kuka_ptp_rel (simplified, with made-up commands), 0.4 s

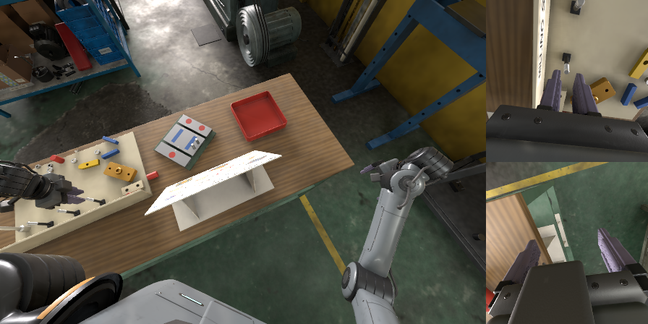R joints 25 12 -1 87 29 -115 17, 542 -360 126, 0 0 -100, -74 -67 0, 94. L joints 81 127 -106 117 -67 -6 35, 112 602 133, 0 0 -100, 68 73 0, 22. Torso joints 569. Base. Camera 212 20 776, 34 13 -93, 37 -93 0

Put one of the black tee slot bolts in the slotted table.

R: PTP_REL {A1 -0.17, A2 -0.17, A3 0.11, A4 -0.28, A5 0.04, A6 0.47, A7 -0.12}
L: PTP_REL {A1 2.53, A2 -1.79, A3 -6.69, A4 -2.71, A5 4.01, A6 -2.32, A7 -1.64}
SET_torso({t1 3.3})
